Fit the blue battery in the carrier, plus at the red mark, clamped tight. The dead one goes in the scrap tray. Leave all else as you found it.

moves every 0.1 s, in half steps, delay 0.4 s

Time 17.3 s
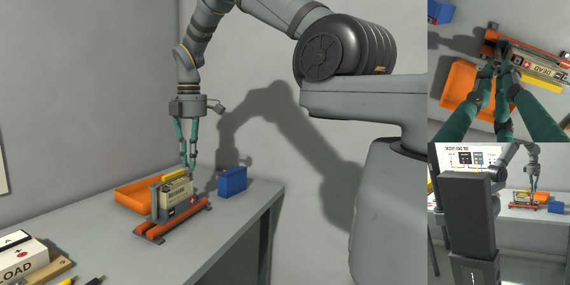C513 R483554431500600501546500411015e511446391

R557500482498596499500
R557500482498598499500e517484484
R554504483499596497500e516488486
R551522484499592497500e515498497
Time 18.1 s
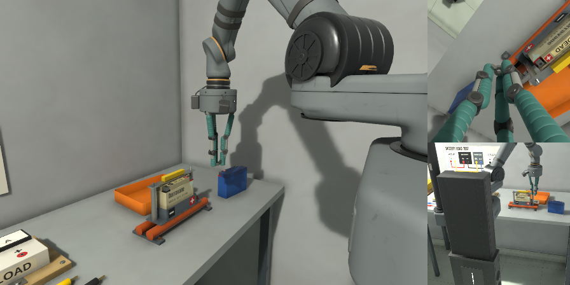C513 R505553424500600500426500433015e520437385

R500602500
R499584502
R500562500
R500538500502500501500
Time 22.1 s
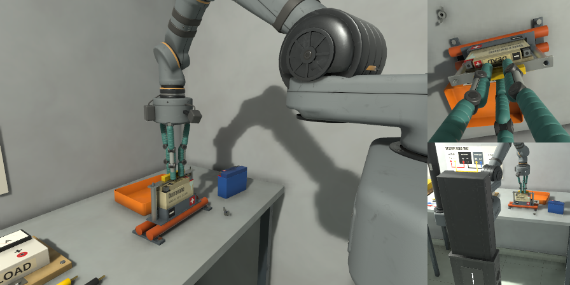C513 R473557415500600500495500400020e502444380

R524462474
R546480450
R558492435
R564504429
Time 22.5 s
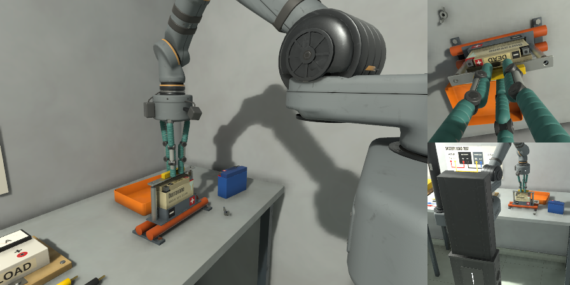C513 R473552414500600501494501400020e503441379

R559532438
R548560451497500496500
R528582472
R510594489
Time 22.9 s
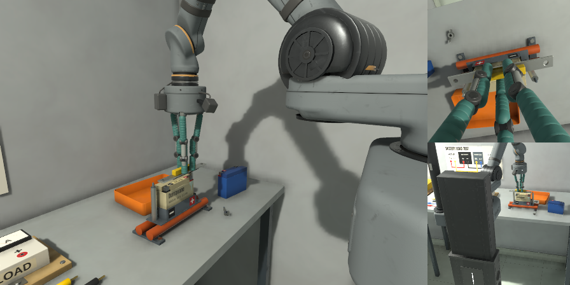C513 R485550401499600501495501400020e510432370

R502598496
R500594500
R500576500
R502552501
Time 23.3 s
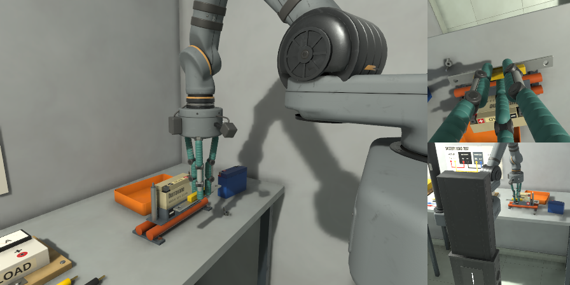C513 R492567394501600500495500400020e505439377

R502532501
R500518500
hold
hold
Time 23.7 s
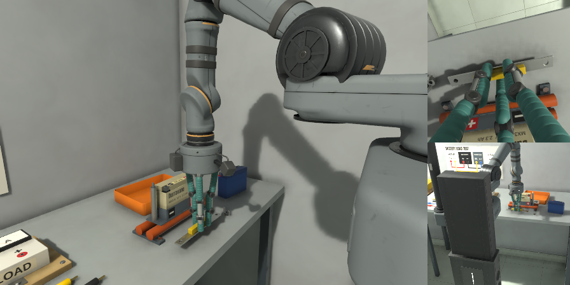C513 R492584394500600500495500400020e498453385

R500502500500500500510
hold
hold
hold
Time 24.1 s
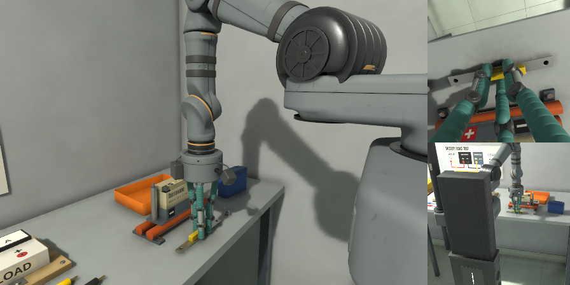C513 R492587394500600500495500400020e497455386

R500496500
R500472500
R500444500
R500420500
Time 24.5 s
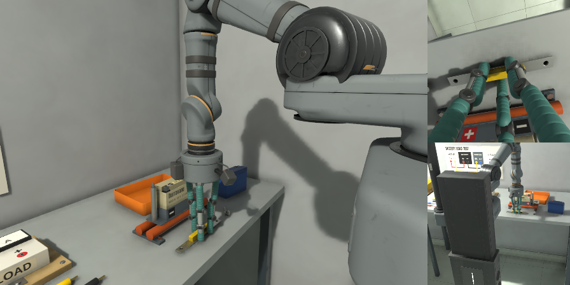C513 R492587394500600500495500400030e497455386

R500406500
R499400502
R495402506
R479414523
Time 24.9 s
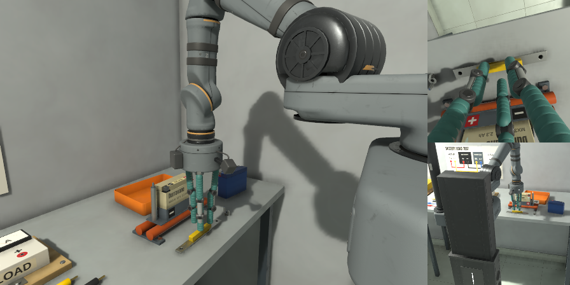C513 R492576394500600500495500400030e501445381

R461428541498500499540
R446454560498500499540
R439482570500500500540
R443518563500500500540
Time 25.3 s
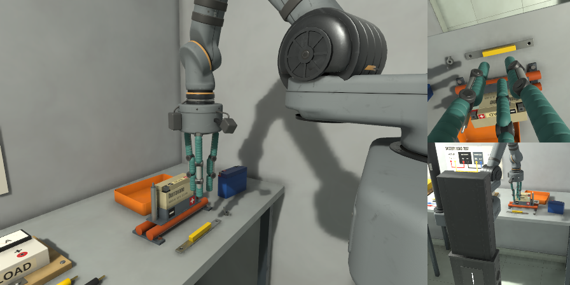C513 R490554396500600501495501400030e510432370

R456548550500500500533
R476566528
R493570510
R499556502
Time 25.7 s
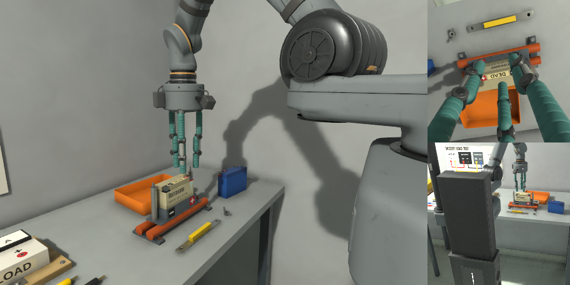C513 R478550410501600500495500400051e506437376

R500536500
R500516500
hold
hold
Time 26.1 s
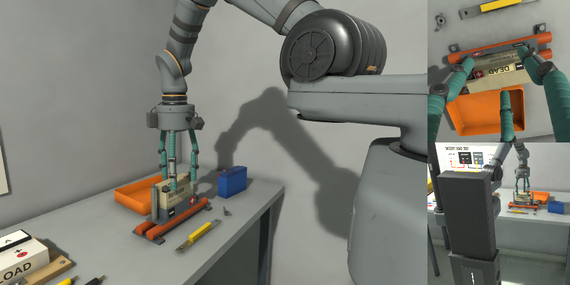C513 R475564413501600499495499400076e500447383

R500500500500500500460
R500500500500500500460
R500500500500500500460
R500500500500500500460
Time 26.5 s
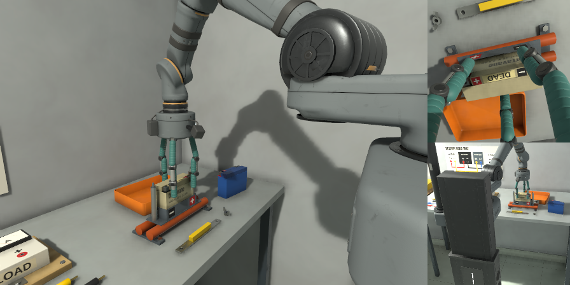C513 R475566413500600500495500400076e500448383

R500500500500500500460
R500500500500500500490
R500500500500500500490
R500500500500500500490
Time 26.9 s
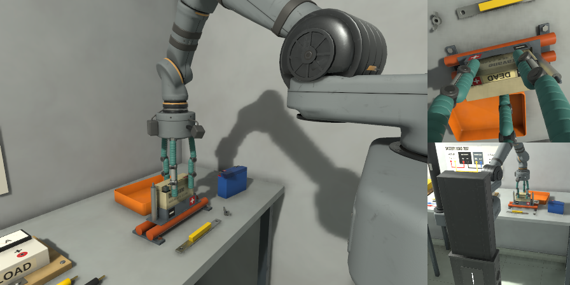C513 R475566413500600500495500400057e500448383

hold
hold
hold
hold
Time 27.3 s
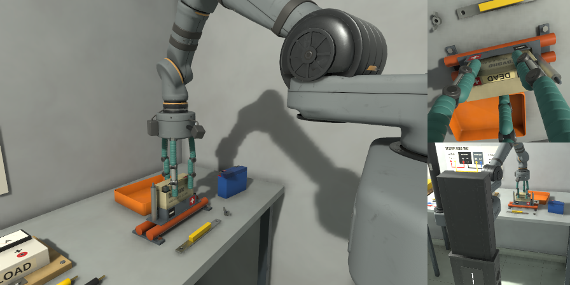C513 R475566413500600500495500400056e500448383

R500478500
R500452500
R499428502
R500410500
R500400500
R495402504
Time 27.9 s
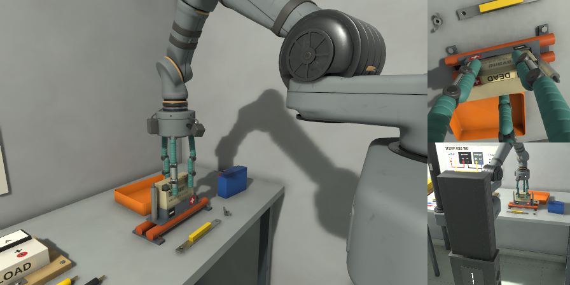C513 R475562413501600499495499400056e501445382

R479422523501502503500
R462448548501504503500
R447480567502506501500
R440504577502506501500
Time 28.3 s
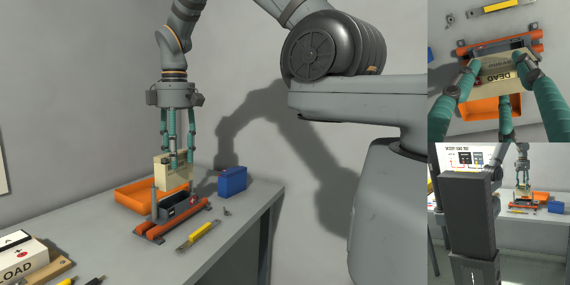C513 R475542414501600500495500400056e507437376

R444522570503506504500
R449530564
R463550546504502505500
R478574529504502502500
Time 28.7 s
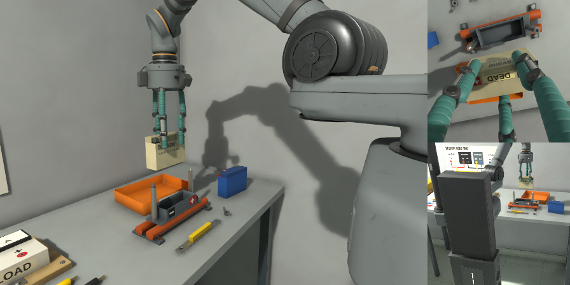C513 R465538427502600498491499400056e501448384

R489576512
R495560504
R497532501
hold
